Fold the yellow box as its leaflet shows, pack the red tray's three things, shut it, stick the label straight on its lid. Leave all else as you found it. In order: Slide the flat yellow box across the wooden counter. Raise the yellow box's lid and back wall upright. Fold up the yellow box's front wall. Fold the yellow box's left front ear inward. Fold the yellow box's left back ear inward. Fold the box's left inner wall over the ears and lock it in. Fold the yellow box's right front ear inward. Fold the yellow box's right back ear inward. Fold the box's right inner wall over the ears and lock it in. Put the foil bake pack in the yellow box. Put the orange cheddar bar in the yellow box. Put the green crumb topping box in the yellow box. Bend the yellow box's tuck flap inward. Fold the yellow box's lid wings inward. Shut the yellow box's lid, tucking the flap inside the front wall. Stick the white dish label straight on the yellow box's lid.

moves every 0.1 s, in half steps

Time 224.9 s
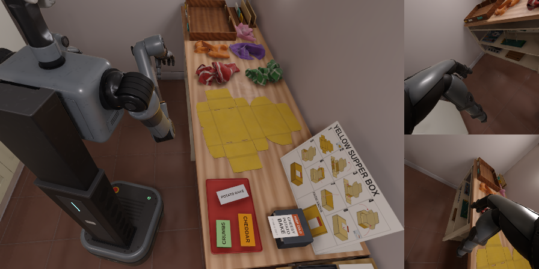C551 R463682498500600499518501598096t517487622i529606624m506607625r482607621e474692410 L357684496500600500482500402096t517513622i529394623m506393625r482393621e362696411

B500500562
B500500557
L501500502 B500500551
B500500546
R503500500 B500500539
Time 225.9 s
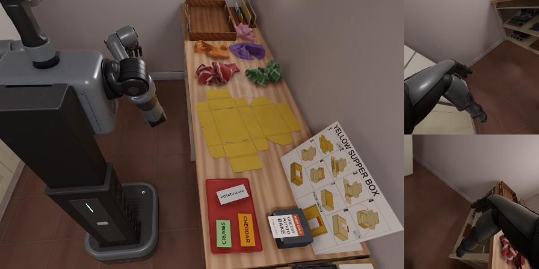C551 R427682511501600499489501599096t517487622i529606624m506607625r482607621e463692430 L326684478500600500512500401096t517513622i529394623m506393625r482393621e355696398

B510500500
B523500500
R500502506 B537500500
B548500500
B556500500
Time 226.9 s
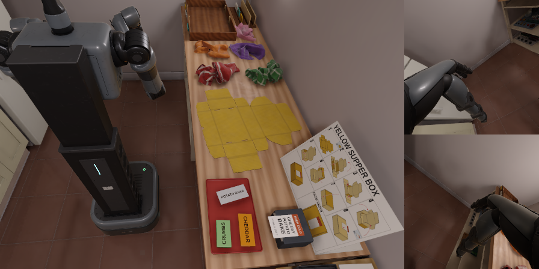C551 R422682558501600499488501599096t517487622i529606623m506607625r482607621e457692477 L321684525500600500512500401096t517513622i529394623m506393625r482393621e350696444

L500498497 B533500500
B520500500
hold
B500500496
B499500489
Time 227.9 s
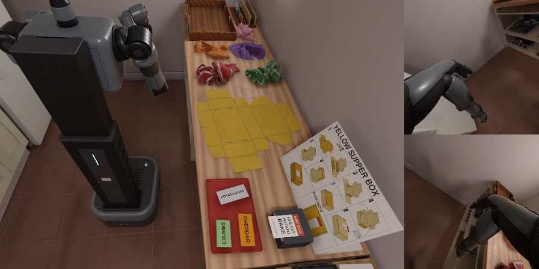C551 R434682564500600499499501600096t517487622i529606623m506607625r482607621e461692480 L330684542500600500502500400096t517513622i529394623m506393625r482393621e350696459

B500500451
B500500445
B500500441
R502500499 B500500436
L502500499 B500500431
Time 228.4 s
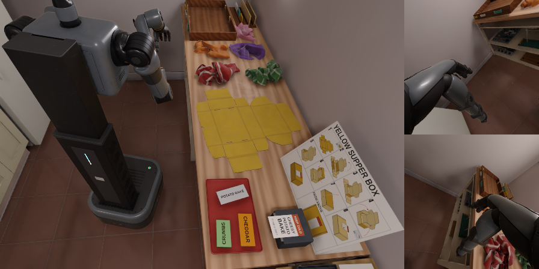C551 R460682553500600499520501598096t517487622i529606623m506607625r482607621e468693465 L353684553500600500481500402096t517513622i529394623m506393625r482393621e356696468

B500500428
B500500424
B500500421
R502500499 B500500419
B500500417
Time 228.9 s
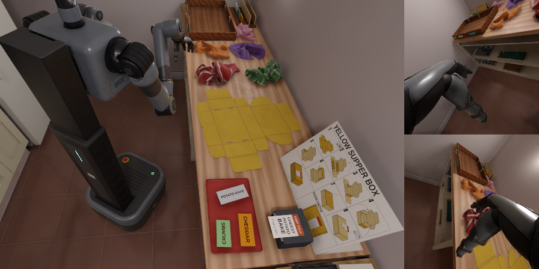C551 R490682530500600499547501588096t517487622i529606623m506607625r482607621e473693443 L388684561500600500453500412096t517513622i529394623m506393625r482393621e366696478

B500500415
B500500414
B500500415
B500500416
B500500417
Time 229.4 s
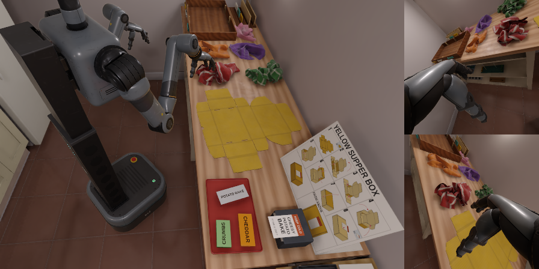C551 R514682495500600499572501569096t517487622i529606623m506607625r482607621e470693418 L427684557500600500428500431096t517513622i529394623m506393625r482393621e380696485

B500500418
B500500420
B500500422
B500500425
B500500429
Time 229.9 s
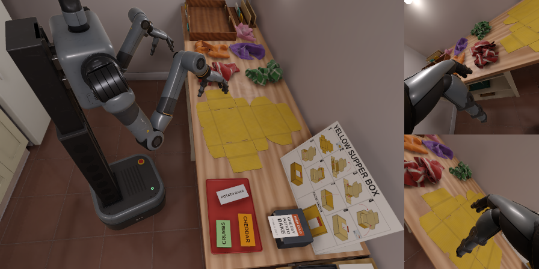C551 R526682458499600499590501544096t517487622i529606623m506607625r482607621e461693397 L461684542500600500411500455096t517513622i529394623m506393625r482393621e395696488

B500500433
B500500438
B500500443
R500500503 B500500448
B500500454
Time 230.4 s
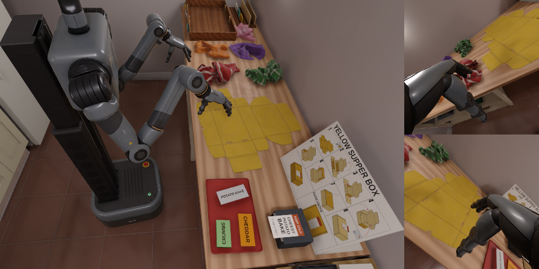C551 R527682427499600500597501523096t517487622i529606623m506607625r482607621e450693383 L483684524500600500403500477096t517513622i529394623m506393625r482393621e406696487

L498500501 B500500460
B500500466
B500500472
B500500479
L498500501 B500500485
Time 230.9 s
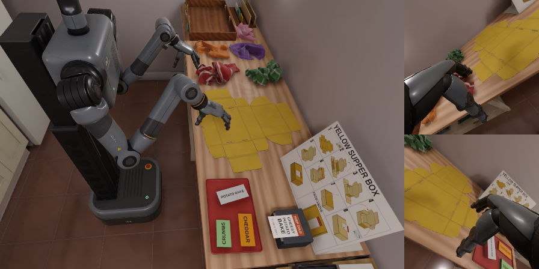C551 R524682411499600500599501510096t517487622i529606623m506607625r482607621e443693377 L493684513500600500401500489096t517513622i529394623m506393625r482393621e412696485

R500498503 B500500492
hold
hold
hold
hold
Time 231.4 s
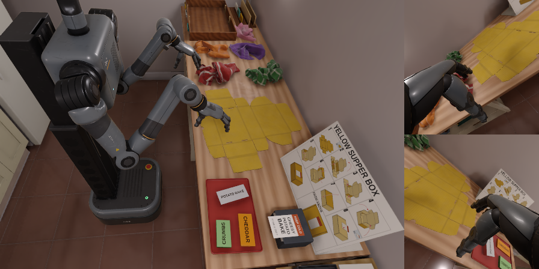C551 R524681410499600500600501509096t517487622i529606623m506607625r482607621e442692376 L494684512500600500400500491096t517513622i529394623m506393625r482393621e413696485

hold
R530522498513506497500e493500477 L535514473509498495500e481504533
R558546497528512492500e485502471 L568530444518496490500e474506568
R570556495533516492500e482500470 L580536433522496489500e490504583
R571556497535516491500e484502485 L580538433522496489500e515496585
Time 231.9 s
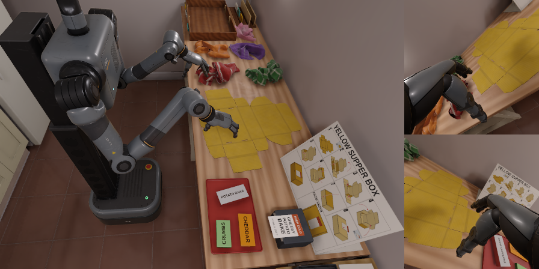C551 R536691410505598518600495500096t517487622i529606623m506607625r482607621e440692372 L508690501506599513401507488096t517513622i529394623m506393625r482393621e410697497

R571556497533516490500 L576538432519498486500e531490582
R568556499533514490500e490504501 L567540431514502485500e536490556
R561550497534514494500e498500489 L552544426505512488500e523496520
R554544493534514497500e503500497 L540548415498520489500e504500499
R543532492535510501500 L528550410494526487500
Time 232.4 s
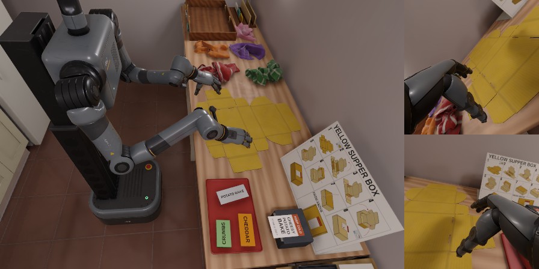C551 R553704410513588546599493485096t517487622i529606623m506607625r482607621e440693371 L523702480518597518402519498096t517513622i529394623m506393625r482393621e417695508

R532522494536508505500 L524552408488530486500
R524514495535506507500 L523552414487530488500e502498511
R523514493536504508500 L524554415487528488500e510498512
R522516492535502510500e515494493 L531556420487526488500
R522514492535504510500e516490476 L538560422485524489500
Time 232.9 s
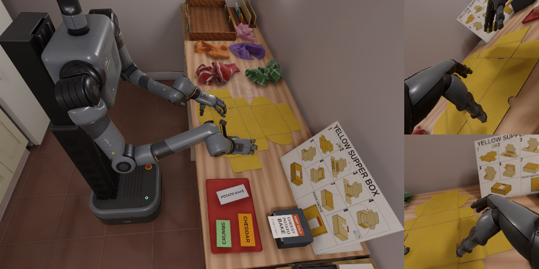C551 R560707409509568573598507481096t517487622i529606623m506607625r482607621e443692372 L531717456531595502407530520096t517513622i529394623m506393625r482393621e419695508

R522512492536504511500e517490480 L544562425482520489500e533496490
R519512491535504512500 L543560434484518490500e541492496
R516506494533506514500 L528536462489510494500e529494496
R516504497532508515500 Lt505494503
R517502498531508518500 L504534502t508491505
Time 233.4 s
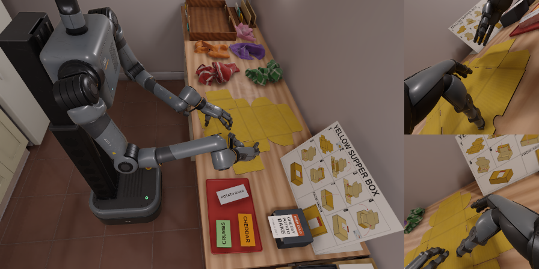C551 R563708408507543590595525480096t517487622i529606623m506607625r482607621e447690371 L537723444533594491410535528096t510520618i529394623m506393625r482393621e428693507

R516498497530508519500 Lt510489505
R515494495530508519500 L503532503496498493500t511487506
R511496498530508519500 Lt513486506
R513496499530508519500e511496501 Lt513485506
R514496498530506519500e509494486 L507532505t513485506
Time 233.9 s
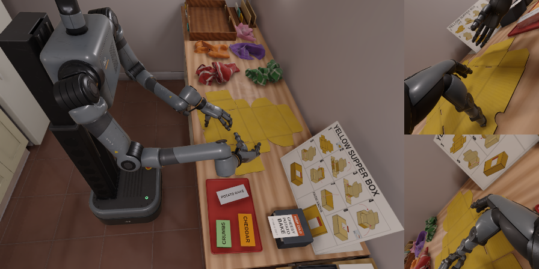C551 R566705408509519598588544483096t517487622i529606623m506607625r482607621e450689372 L537723444532594491410533529096t514518620i529394623m506393625r482393621e429693508

R514496498531508521500e508494488 Lt512484505
R514498498530508522500e507498502 Lt510484505
R516496500530508519500e506500510 Lt508485504
R514498501530508519500e505500509 Lt506486503
R514496501530508519500e503498495 Lt504487503
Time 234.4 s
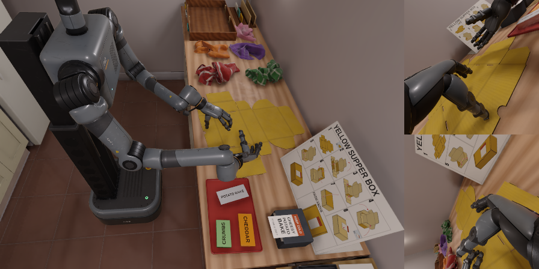C551 R569701408516489598576564494096t517487622i529606623m506607625r482607621e452688372 L536723443531594490410533529096t523510623i529394623m506393625r482393621e429693508

R513498499530506519500e502498490
R510500499518504511500e500498494 Lt500492502
R510502502 L509536511t499494502
R507506502500500503500 Lt498495501
Lt496496501
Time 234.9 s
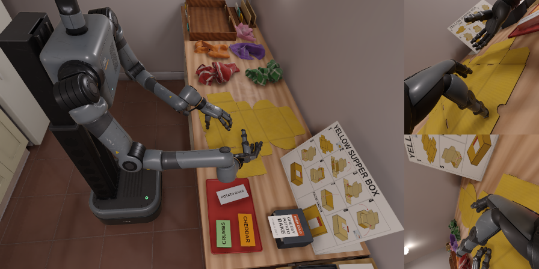C551 R569700408520480596572570500096t517487622i529606623m506607625r482607621e452687371 L537722443532594489410534528096t523508624i529394623m506393625r482393621e429693508

Lt495497501
Lt494497500
Lt494498500
R508506501 Lt493499500
R510506502 L506534513t493500500
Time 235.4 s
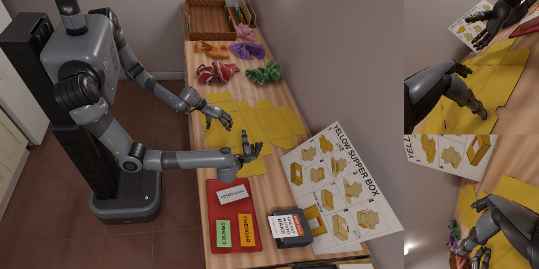C551 R570701407520480596572570500096t517487622i529606623m506607625r482607621e452687371 L537723443533594489410534527096t519510623i529394623m506393625r482393621e428693507

R510506502 Lt494500500
Lt495500499
hold
Lt496500499
Lt496500499
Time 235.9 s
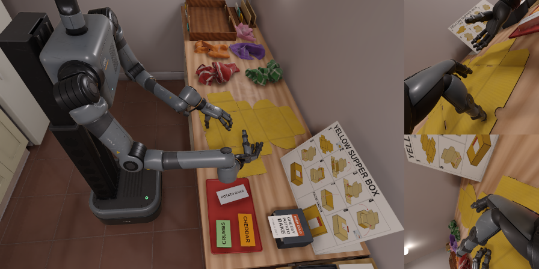C551 R570701407520480596572570500096t517487622i529606623m506607625r482607621e453687371 L537722443532594489410534527096t517511622i529394623m506393625r482393621e428693507

Lt500501500
Lt515489503i501493497m500497500
Lt545463498i502482491m500484497r499493497
Lt560433482i503470480m500468489r498479491
R506506498 L507538505t547410462i503471477m500468485r497474486
Lt504418453i502482484m500471481r497473481
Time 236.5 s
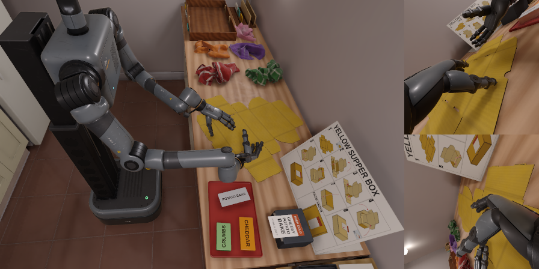C551 R571701408520480596571570500096t517487622i529606623m506607625r482607621e453687371 L537726445532594490410534527081t570468616i532372611m506370619r481380616e427694507

Lt481445467i501493493m500486489r498483486
Li500496495m500490491
Lr499495495
Lt494496499
Rt517509502i501507497m500503500r500501500 Li500499499
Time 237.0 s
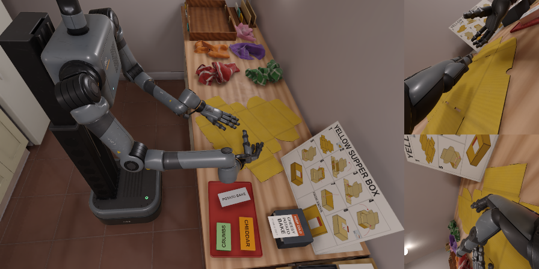C551 R571701407520480596571570500096t517487622i529606623m506607625r482607621e453687371 L538727444536593489411538526030t560398575i533358596m506347602r478356598e426694506

R501502502t548538497i502518491m500516497r499508497 L500500500
Rt560569480i503530480m500529491r498520491
Rt540589460i503529477m500537482r497525486
Rt499584454i502518484m500529481r497527481
R500500500t479554468i501507493
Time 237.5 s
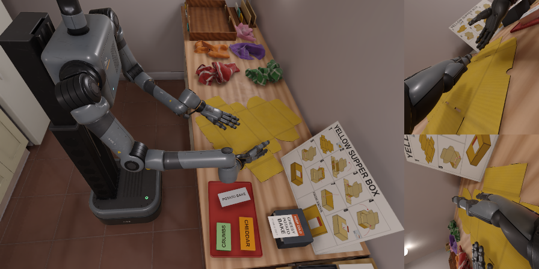C551 R571701408520480596571570500049t581577588i533639601m506646609r479633608e453687371 L538727444536593489411538526029t558397574i533357596m506347601r478356597e426694506

Rt483522488i500503496r499506495
Rt492505498i499494504m500498502r500499501
Rt500500501i497473513m500480513r501488509
Rt502497502i495453510m500454515r503468513
Rt502496504i496453500m500445505r505450506
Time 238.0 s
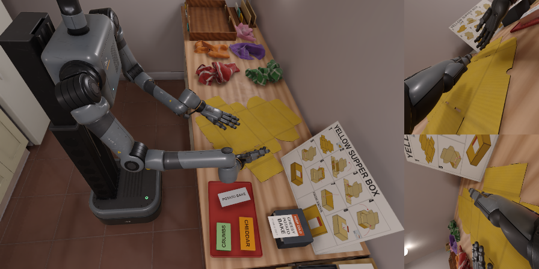C551 R571701408520480596571570500006t564599576i530614611m506630617r480627610e453687371 L538727444536593489411538526029t558397574i533357596m506347601r478356597e426694506

Rt503496503i497467494m500456495r504453496
Rr502472493
Ri499494498m500491496
Rr500496498
hold
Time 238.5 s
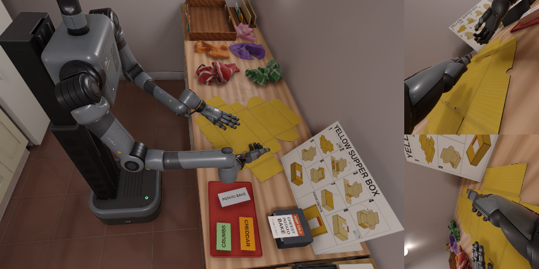C551 R571701408520480596571570500000t567595579i527581605m506585611r484580607e453687371 L538727444536593489411538526029t558397574i533357596m506347601r478356597e426694506

Le518492527
L501500502e536480554
R500500500 Le545472561
Le547466557
R500500500 L501498502e549462553
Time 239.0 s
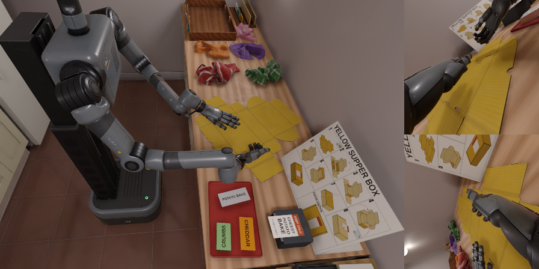C551 R571701408520480596571570500000t567595579i527581605m506585611r484579606e453687371 L538727444536593490411538526029t558397574i533357596m506347601r478356597e435688518

L501498502e536468538
Le519484518
L498500501
hold
hold
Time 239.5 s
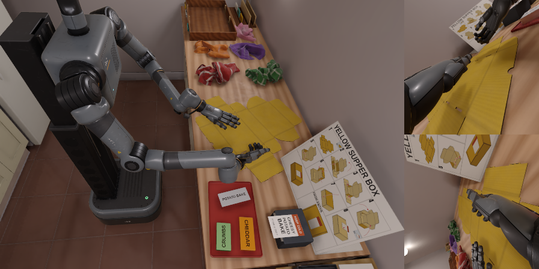C551 R571701408520480596571570500000t567595579i527581605m506585611r484579606e453687371 L538727445536593489411537527029t558397574i533357596m506347601r478356597e440684523

L519520473499486498500
L537540444500474497500
R500502497 L542546429500470497500e528518383
L540544431500472494500e533502389
L534540444500476494500
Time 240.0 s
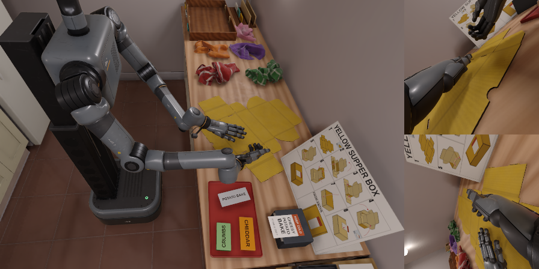C551 R571702407520480596571570500000t567595579i527581605m506585611r484579606e453687371 L547737430540592498409540506029t558397574i533357596m506347601r478356597e445688500

L524536461500482497500
L513530478499488498500
L505524490
L502522499
L500520500500500500500
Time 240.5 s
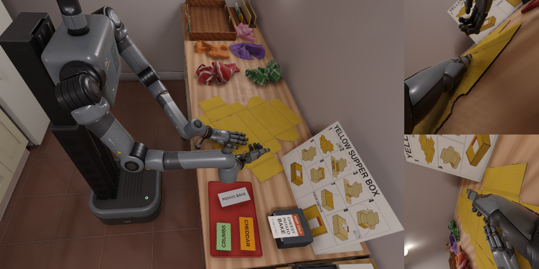C551 R571701408520480596571570500000t567595579i527581605m506585611r484579606e453687371 L550744426541591500409541499029t558397574i533356595m506346600r478355597e449685488

L498514501
R501500502 Lr500501500
Li500502502m500502502
L500508503r500501501
R500502500 L498508504i500503503r500501502
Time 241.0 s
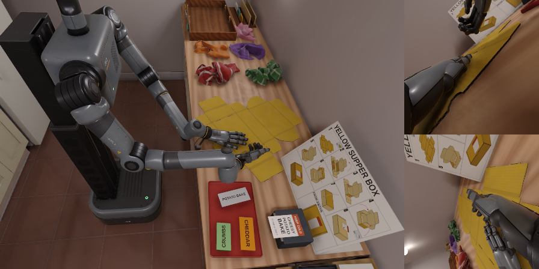C551 R571701408520480596571570500000t567595579i527581605m506585611r484579606e453687371 L550745426542591500409542499030t558397574i533356595m506346600r478355595e449685487

R500508500 L485512516501502504500m500502502
R500514503 L472514529501504504500m500503503r500502502
R500518506 L463516540501504504500
R501518510 L459516544501504504500i500503504r500502502
R502518509 L457516542501506504500t500500499r500502503
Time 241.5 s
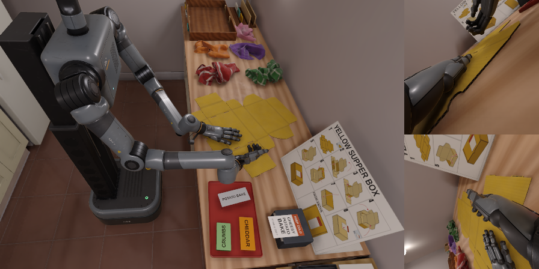C551 R571705409520480596571570500000t567595579i527581605m506585611r484579606e453687372 L542745433543590498410543502029t558397574i533356595m506346600r478355596e442689497

R501518507 L455516539501510504500m500503504
R501518507 L451516535502514506500i499504505r500503503e466506561
R501516507 L450516530502514506500t500500501m500504505r500502503e469500559
R503510503 L449516526502514506500t502501501
L446516523502516506500t501500501r500503503
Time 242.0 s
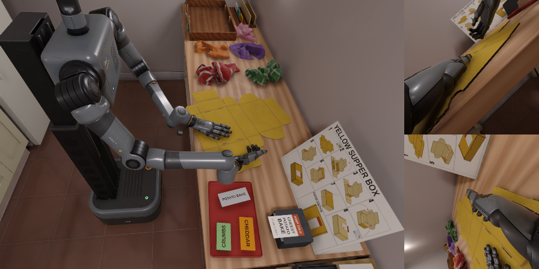C551 R571709410520480596571570500000t567595579i527581605m506585611r484579606e454687373 L529745441543590493411543514029t558397574i533356595m506346600r478355596e433691513

R502502499 L445516519502516506500m500505505r500502503
L445518516502516506500r500503503
R502502499 L447518515501516507500t501501500r500502502
L447518515501516507500r500503502
L447518512502516506500t500501500m500505506e479486540
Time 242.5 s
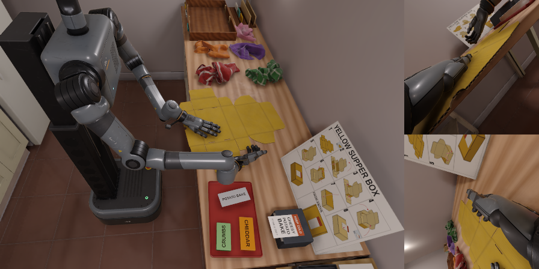C551 R571709410520480596571570500000t567595579i527581605m506585611r484579606e454687373 L516744444542590486414544527029t558397574i533356596m506347601r478356596e423689524

L447518509504516507500t499500500
L447520509504516507500t500500501r500503504
L445520510504518507500t500499500
L445520510504518507500i499505505
R501500502 L451520511504516507500r500503503
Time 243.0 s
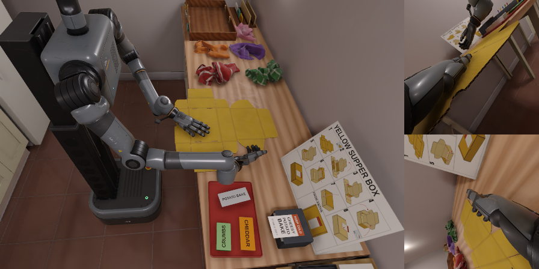C551 R571709410520480596571570500000t567595579i527581605m506585611r484579606e454687373 L502744445539590481419544540029t558396574i533356595m506346600r478355596e417685533

L470520508t501501500i499504504
L487520506i499505505m500506506
Lt500501501m500506507
Lt500500501i499505506r500504504
R503502500 Lt502501501i499506506m500506507
Lt499500500r501504505
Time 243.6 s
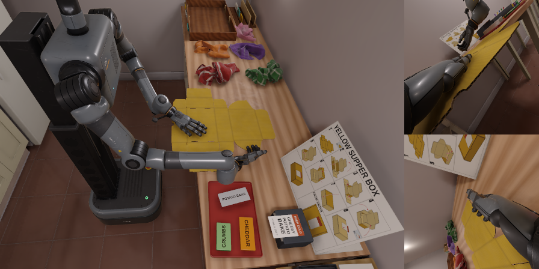C551 R570709410520480596571570500000t567595579i527581605m506585611r484579606e454687373 L500744446539590479420544541029t558397574i533357596m506346601r478356597e414685535

L505520503505498506500t499500500m500506506e518498500
L524520503505494506500i499506507e529502494
L523520502504492507500i499505506r500503504
L499520498504490507500t501500500
L483520499504492507500r500503503
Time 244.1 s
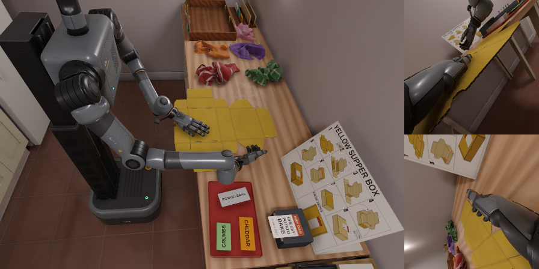C551 R571709410520480596571570500000t567595579i527581605m506585611r484579606e454687373 L503744445540590481418545537028t558397574i533357596m506347601r478356598e416686533

L484520500t499499500
L491520502505498509500t500499500
hold
Lt501501500
Lt501500500
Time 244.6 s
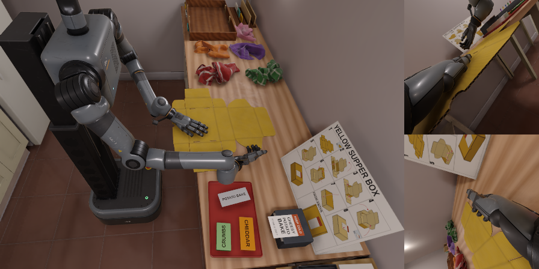C551 R571709410520480596571570500000t567595579i527581605m506585611r484579606e454687373 L501744445540590482418544536028t557397574i533357596m506347601r478356597e415686532

Li499506507
R502502499 Lt500500501
Lt500500501m500506507
Lt501501500i499506506
Li499505506
R500500500 Lr500503503
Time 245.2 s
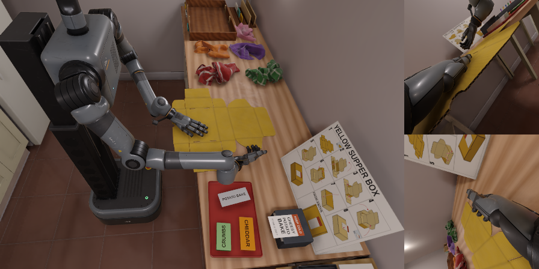C551 R571709410520480596571570500000t567595579i527581605m506585611r484579606e454687373 L501744445541590482418544535028t558397574i533357596m506347601r478356597e415686532

R499498498 Lt500500501i499506506m500506506
Li499508507
hold
L498520504t501500500i499506506
R503504503 L498520504504500507500i499506507
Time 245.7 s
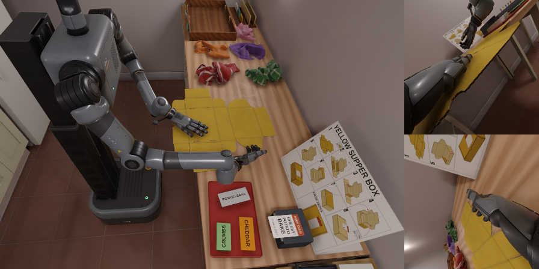C551 R570708410520480596571570500000t567595579i527581605m506585611r484579606e453687373 L501744445540590482418544535028t558397575i533358596m506347601r478356597e415686532

L500518503502500499500t502500499i499507507
L502514499502498490500t500500499i499506506r500503504
R502500499 L503514500503498485500t501501500
L504516502504498483500t501501500i499505505r500499500
L507516502506500482500t498499500m500502502r500498497
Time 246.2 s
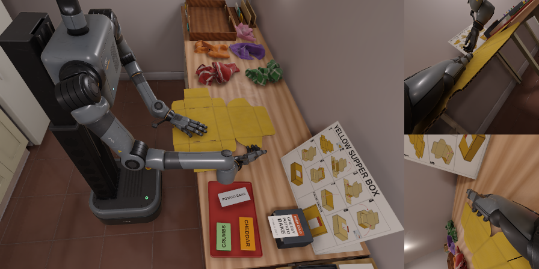C551 R570708410520480596571570500000t567595579i527581605m506585611r484579606e453687373 L503744444552583482424555534027t561398574i533360599m506350605r478358600e412688530

L508516503506500479500t496498500m500501501
L510516505507500478500t498499500i500503503
L510516505507500478500i500502503m500500499r500501500
L508516503507500478500t500500501i500502502m500499499r500498498
L508516503506500479500i500501501r500497497
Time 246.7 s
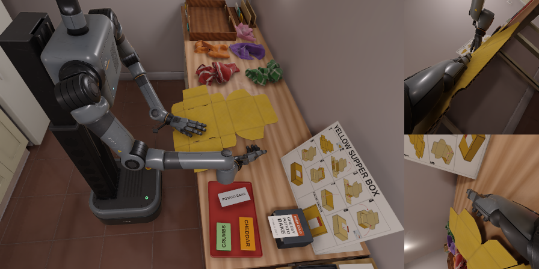C551 R570708410520480596571570500000t567595579i527581605m506585611r484579606e453687373 L505745445569570484437569536025t557396574i533360599m506350604r479359601e418688529

L508514503505500488500i500501501m500500501r500497496
L505512503505500496500t501501501i500500501m500499499r500498497
Lt500501500m500499499r500497496
Li500501501m500499498r500498496
Li499504504m500499499
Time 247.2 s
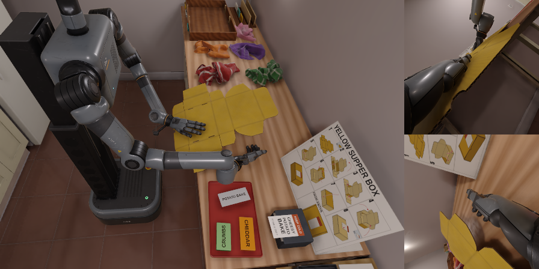C551 R570708410520480596571570500000t567595579i527581605m506585611r484579606e453687373 L506745445574566485442573536028t556396574i533358597m506347602r478356598e420688528

Lt500500501i500501501r500499497
R505502512 Lt503501500i500500499r500498496
R508502530e505496496 Lt502500500r500500499
R510502545500498500500e509496498 Lt503501500i500500499r500498498
R511502546e511496509 Lt502501500i500500498
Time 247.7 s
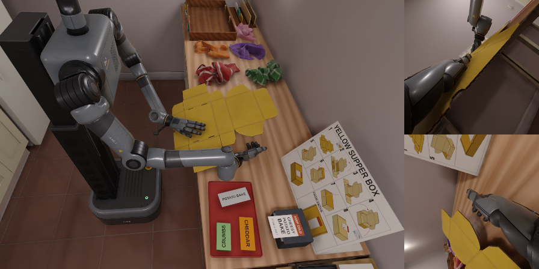C551 R571708416519480596572570500000t567595579i527581605m506585611r484579606e454687373 L506745444574566484442573536027t557396574i533358598m506347601r478358600e420688528

R509500547e510496512 Lt502501500i500500498r500498497
R509502547500498500500e511494504 Li500500498r500497496
R510502545e514494504 Lt502501500i500500498
R511502543e515492505 Li500500497r500499498
R509502532e510494502 L501510502502500509500t501500500r500498497
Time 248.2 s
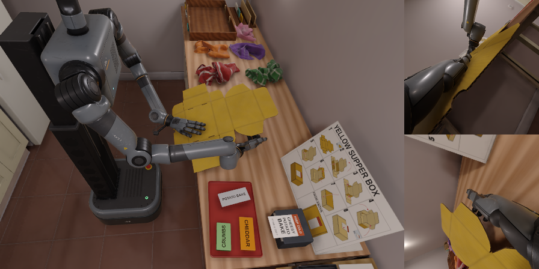C551 R573708428518480596572570501000t567595579i527581605m506585611r484579606e458685375 L506745445574566484442573536028t557397574i533357597m506347601r478356597e420688528

R505502512 L498510501501498520500t503501500i500502500r500499499
L494508502502498527500t501500500i500501498
L493506501501498528500t502501501i500500498m500501501
L493504501502498530500i500500499r500499499
L493502504505498530500i500500501r500501500e468506493
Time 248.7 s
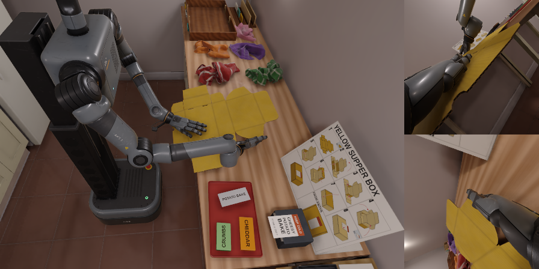C551 R574708430518480596572570501000t567595579i527581605m506585611r484579606e458685375 L503745444558580484428560535029t558397574i533357593m506345599r478354595e413688529

R501500502 L493500504506498529500t502501500m500503503
L493498504506498529500i500501502m500504504r500500499
L493498504506498529500i500501502m500504505r500503502
Ri500499500 L493500504505498530500t500500499i500501503m500503504r500502502
L491502505506498532500t499499500r501505505
